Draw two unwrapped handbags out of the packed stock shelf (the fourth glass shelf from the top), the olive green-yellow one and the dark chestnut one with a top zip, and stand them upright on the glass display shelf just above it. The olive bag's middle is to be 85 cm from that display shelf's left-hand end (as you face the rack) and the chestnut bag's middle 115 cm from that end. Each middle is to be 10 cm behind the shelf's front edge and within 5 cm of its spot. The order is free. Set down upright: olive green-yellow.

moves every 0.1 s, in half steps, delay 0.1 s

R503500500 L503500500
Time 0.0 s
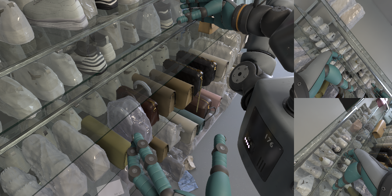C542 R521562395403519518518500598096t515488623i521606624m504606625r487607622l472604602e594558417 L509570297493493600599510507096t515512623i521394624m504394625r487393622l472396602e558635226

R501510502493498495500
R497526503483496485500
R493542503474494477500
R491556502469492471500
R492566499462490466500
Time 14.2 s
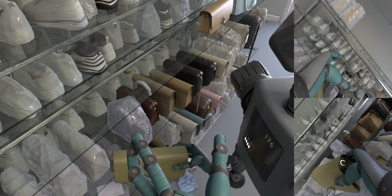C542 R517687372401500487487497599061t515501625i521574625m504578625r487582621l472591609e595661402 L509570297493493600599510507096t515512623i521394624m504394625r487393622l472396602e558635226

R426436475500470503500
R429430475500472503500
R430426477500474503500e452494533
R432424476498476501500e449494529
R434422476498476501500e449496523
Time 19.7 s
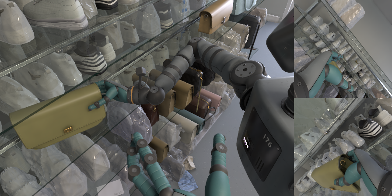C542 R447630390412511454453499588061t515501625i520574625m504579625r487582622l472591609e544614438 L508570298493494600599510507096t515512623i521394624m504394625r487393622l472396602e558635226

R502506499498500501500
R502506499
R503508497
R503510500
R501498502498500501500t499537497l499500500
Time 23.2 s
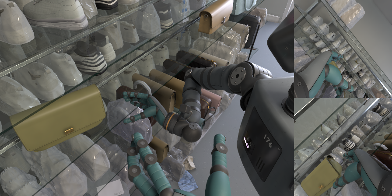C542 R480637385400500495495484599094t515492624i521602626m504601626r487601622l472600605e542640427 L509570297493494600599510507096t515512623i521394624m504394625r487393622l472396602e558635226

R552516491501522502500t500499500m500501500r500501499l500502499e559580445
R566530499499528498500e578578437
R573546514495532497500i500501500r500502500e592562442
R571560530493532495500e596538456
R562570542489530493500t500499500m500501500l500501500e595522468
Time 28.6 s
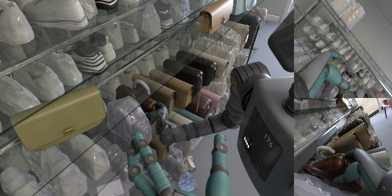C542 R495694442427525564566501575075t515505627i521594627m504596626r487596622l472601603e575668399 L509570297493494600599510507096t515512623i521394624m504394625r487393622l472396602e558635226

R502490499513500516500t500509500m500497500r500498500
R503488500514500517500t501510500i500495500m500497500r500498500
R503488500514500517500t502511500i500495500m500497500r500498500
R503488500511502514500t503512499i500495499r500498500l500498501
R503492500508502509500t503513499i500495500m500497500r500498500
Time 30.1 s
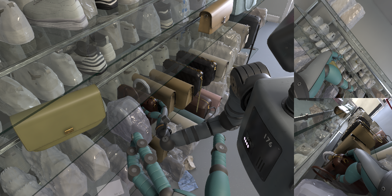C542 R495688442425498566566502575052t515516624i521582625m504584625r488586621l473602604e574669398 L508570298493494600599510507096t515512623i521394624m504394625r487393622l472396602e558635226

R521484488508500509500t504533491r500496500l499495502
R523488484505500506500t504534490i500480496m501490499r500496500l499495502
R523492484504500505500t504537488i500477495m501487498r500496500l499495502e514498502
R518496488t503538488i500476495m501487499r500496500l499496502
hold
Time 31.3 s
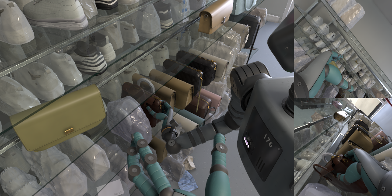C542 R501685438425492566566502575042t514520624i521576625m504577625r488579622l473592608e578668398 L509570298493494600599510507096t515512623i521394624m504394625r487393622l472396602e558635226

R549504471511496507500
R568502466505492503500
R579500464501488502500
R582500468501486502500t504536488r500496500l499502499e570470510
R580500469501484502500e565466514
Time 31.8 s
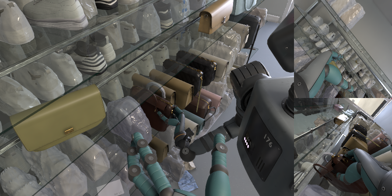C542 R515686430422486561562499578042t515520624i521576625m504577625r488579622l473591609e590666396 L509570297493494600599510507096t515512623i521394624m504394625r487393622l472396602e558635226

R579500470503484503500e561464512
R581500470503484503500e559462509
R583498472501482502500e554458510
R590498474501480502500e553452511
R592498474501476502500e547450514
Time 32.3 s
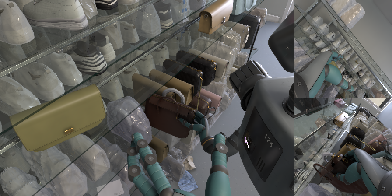C542 R537687421413486548549499587042t516520624i521576625m504577625r488578622l473591609e607655400 L509570297493493600599510507096t515512623i521394624m504394625r487393622l472396602e558635226

R584496474501472502500
R570490472501468504500
R543484468501466504500
R519480467501464502500
R498476468501464502500t503536488i499479495m500492499l499503499
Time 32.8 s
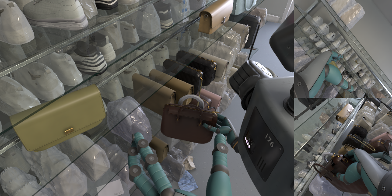C542 R556685412404485522523499597042t516520624i521576625m504577625r488578622l473591609e617642404 L509570297493493600599510507096t515512623i521394624m504394625r487393622l472396602e558635226

R486472473501466502500
R474466477501466502500
R464462480500464503500i500479495m501491499l500503499
R453460486500464503500
R446458490501466502500t504535488l500503499e456468564
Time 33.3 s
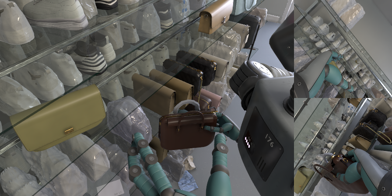C542 R551677403402486489489499599042t515520624i520577626m504578626r487578622l472594607e615634415 L509570297493493600599510507096t515512623i521394624m504394625r487393622l472396602e558635226

R441454491501466502500e435468573
R438452493500464503500r500497500l499503499e416464575
R438448499500464503500e394456575
R439444500500466503500e372448570
R441442504498470501500t504536488m500489498r500495499l500499500e353442554
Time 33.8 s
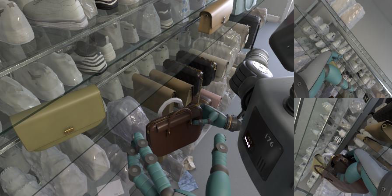C542 R535664400411486456456498590042t515520624i521577626m504578626r487579622l472598606e595623435 L509570298493494600599510507096t515512623i521394624m504394625r487393622l472396602e558635226

R445440508498472501500m500490498l500501500e344434533
R449436513500472503500e341428507
R451434516500474503500r500496499l500488504e352422485 Le500502500
R457438517500478503500m501490498l500501499e392424474
R468448515499486506500l500495502e438438478
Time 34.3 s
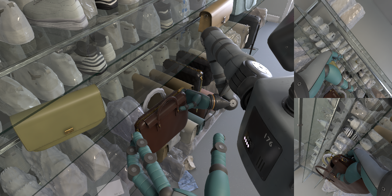C542 R521648402426487434433499575042t514520624i520577626m504578626r487579622l472597606e553604441 L508570298493494600599510507096t515512623i521394624m504394625r487393622l472396602e558635226

R482466509498492504500i500478495l500497501e477458488
R493484503l501490503e497478497
R500494500l500495502e507492502
R502498499498500501500
Ri500478494l500501500
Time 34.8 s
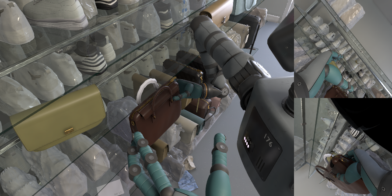C542 R516641405432486428428498569042t514520624i521576626m504577625r487578621l472588609e545594438 L509570298493494600599510507096t515512623i521394624m504394625r487393622l472396602e558634226

hold
Rr500497500l500501500
R503496497497500503500
hold
R503488497i500479495l501500500e497490500 L503490497e498490501
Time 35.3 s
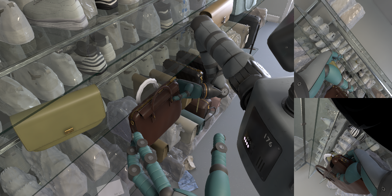C542 R515641405432486428428498569042t515519624i521576626m504577625r487577621l472592608e545594438 L509570298493494600599510507096t515512623i521394624m504394625r487393622l472396602e558634226

R502472499l501502499e497472500 L503474497e498474501
R502458499e499458498 L503460497e499460498
R504448499e493450495 L504450499e496450495
R504452499498500501500e493454495 L504452499e496452498
R503456497e499456498 L503458497e498458501
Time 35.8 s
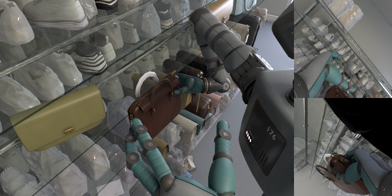C542 R516633405432486428428499569042t515519624i521575626m504576625r487577621l473593608e544586438 L509562298493494600599510507096t515512623i521394624m504394625r487393622l472396602e557626225

R502458499e501458502 L503460497e501462502
R502462499e505462503 L503464497e503466503
R503476497e511474507 L503476497e505478506
R503490497e509492505
Re504500502
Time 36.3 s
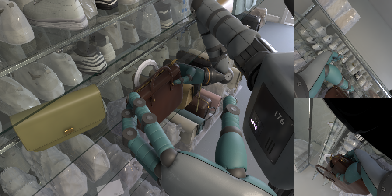C542 R515623405432486428428499569042t515519624i521575626m504576625r487577621l473593608e544576438 L509552298493494600599510507096t515512623i521394624m504394625r487393622l472396602e558616226

hold
hold
hold
R510498502496502508500m500492500l499502499 L504500499
R516500507496502514500
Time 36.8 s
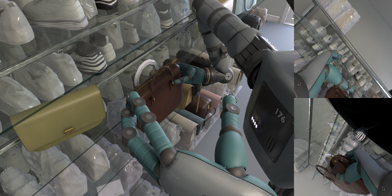C542 R515623405432486428428499569042t515519624i521575626m504576625r487577621l473593608e545576438 L508552298493494600599510507096t515512623i521394624m504394625r487393622l472396602e558616226

R518500513493504516500e538522516
R518502516493504516500e543524515
R513502523494506515500e537518511
R504500530494508512500e529508507
R493498536496508508500e518500503
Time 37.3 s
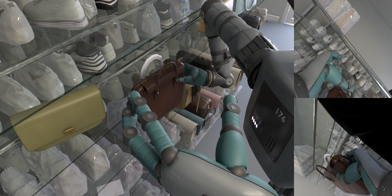C542 R519623410432474432431493572042t515519624i521576626m504576626r487577621l472593608e554582442 L509552298493494600599510507096t515512623i521394624m504394625r487393622l472396602e558616226

R483498539498508504500e506494501
R477496542498510501500
R473496543500512500500
R465496546500512500500
R460496550498512501500
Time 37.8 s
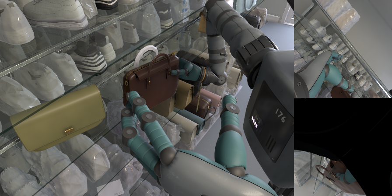C542 R514623421427472438438492578042t515519624i521576626m504576626r487577621l472593608e556580442 L508552298493494600599510507096t515512623i521394624m504394625r487393622l472396602e558616226

R456496554498512501500
R451496554500512500500
R450496553500510500500
R454498548500510500500
R463498537498508501500t502536488m500492498r500498501l500503499
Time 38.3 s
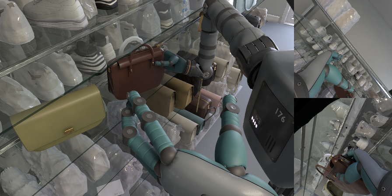C542 R500623437421473445445492583042t515519624i521576626m504576626r487577621l472593608e555578441 L509552298493494600599510507096t515512623i521394624m504394625r487393622l472396602e558616226

R474498526498506501500
R486496514
R495496504i499480495r500496500l500504498
hold
hold
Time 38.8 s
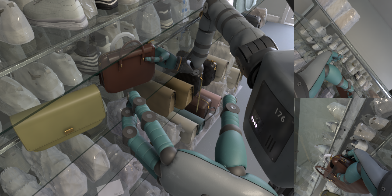C542 R493624444418473449449492586042t514520624i521576626m504577626r487578622l472597606e556579442 L509552298493494600599510507096t515512623i521394624m504394625r487393622l472396602e558616226

hold
hold
R503496495t504536488l499503499
hold
hold
R503496497i500479495m501490498r501495499l501499500
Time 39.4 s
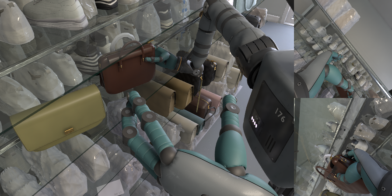C542 R494624443418473449449492586042t513520624i520576626m504577626r487578622l471600605e555579442 L509552298493494600599510507096t515512623i521394624m504394625r487393622l472396602e558616226

R503496497500500503500l501500500
hold
R502498496501500502500r500496500l500505498
R499500496502500499500t505536488m500491499l500502499
R498502494502500496500l499500500
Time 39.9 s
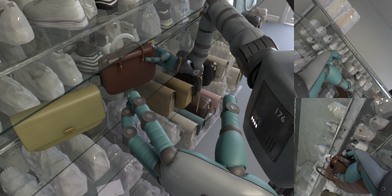C542 R494624443418474449449491586042t514520624i520576626m504577626r487578622l472602604e555579442 L509552298493494600599510507096t515512623i521394624m504394625r487393622l472396602e558616226

R498502494503500495500
R499502496
R500504497500500500500
R500506497
R503506497
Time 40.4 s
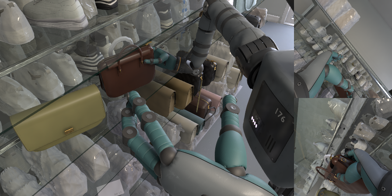C542 R492626443417478448449492585042t514520624i520576626m504577626r487579622l471602604e555578441 L509552298493494600599510507096t515512623i521394624m504394625r487393622l472396602e558616226

R503506497
R503506497
R503508497
R502498499
R503496500
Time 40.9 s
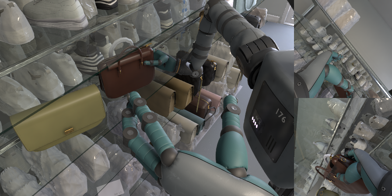C542 R492627442418477448449491585042t515519624i521576626m504578626r487578622l471602604e556581442 L509552297493494600599510507096t515512623i521394624m504394625r487393622l472396602e558616226

hold
hold
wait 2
R504500499500500500500t504531491i500481496m500491498r500496499l501501500
Rt501514498i500492499m500496500r500498500
Rt500499500i500501500m500501500r500501500l500499500
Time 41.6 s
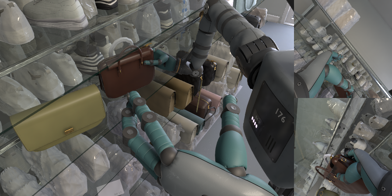C542 R492627442417478448449491585042t514519624i520576626m504578626r487578622l471602604e556580442 L509552298493494600599510507096t515512623i521394624m504394625r487393622l472396602e558616226

Rl499500500
Rt500500499i500502500m500502500r500502500l499500500
Rt500500499i500502500m500503500r500503500l499503499
Rt500498500i500504500m500505500r500505500
Rt500491500i500509499m500508499r500509500l500503498
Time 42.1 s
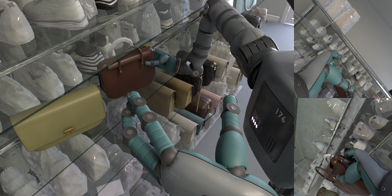C542 R492627442417478448449491585050t515515624i520579626m504580626r487581622l472600605e556580442 L509552298493494600599510507096t515512623i521394624m504394625r487393622l472396602e558616226

Rt500485500i500514499m500512499r500513499l500503498
Rt500483500i500516500m500515500r500515499l501502499
Rt500484500i500515500m500517500r500517499
Rt501487499i500510500m500514500
Ri500506499m500507500
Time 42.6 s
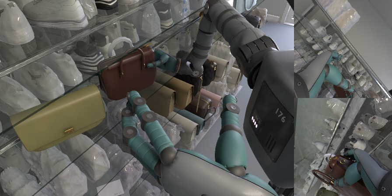C542 R493627443417478448449492585089t514495624i521599626m504599626r487600622l472605602e556580442 L509552298493494600599510507096t515512623i521394624m504394625r487393622l472396602e558616226

Rt501497499m500502499
R503496497
R518496506
R539494520t500501500
R560494534l500501500
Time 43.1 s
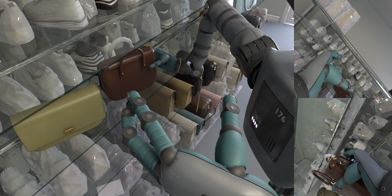C542 R494627443417478448449492585096t516487623i521605624m504605625r487606621l472604602e556580442 L508552298493494600599510507096t515512623i521394624m504394625r487393622l472396602e558616226

R574494544502500499500
R578494537504504492500
R576490524505510483500
R563490508507514474500
R550492495509516470500e488456489
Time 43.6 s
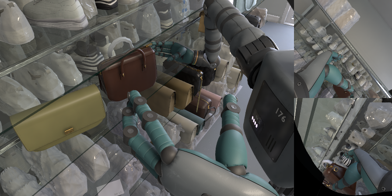C542 R513626453414485451451493587096t515488623i521605624m504605625r487606621l472603603e555576441 L509552298493494600599510507096t515512623i521394624m504394625r487393622l472396602e558616226

R542494489509516470500e498452488
R538494487509516470500e504450486
R536494487511516468500e503446482
R532494485508516468500e498448478
R529494485507516471500
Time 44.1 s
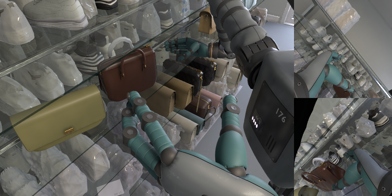C542 R524625452408516465464498593096t515488623i521605624m504605625r487606621l472603603e553563437 L509552298493494600599510507096t515512623i521394624m504394625r487393622l472396602e558616226

R527496486509514472500
R521496488507510477500
R517496492505508483500
R511498494502504490500
hold
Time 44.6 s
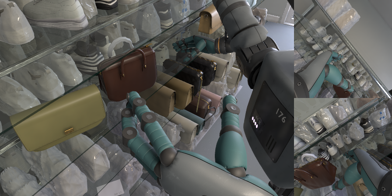C542 R530625449411540478476500597096t515488623i521605624m504605625r487606621l472603603e550554432 L509552298493494600599510507096t515512623i521394624m504394625r487393622l472396602e558616226

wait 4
R502500499
hold
hold
Rl500501500
hold
hold
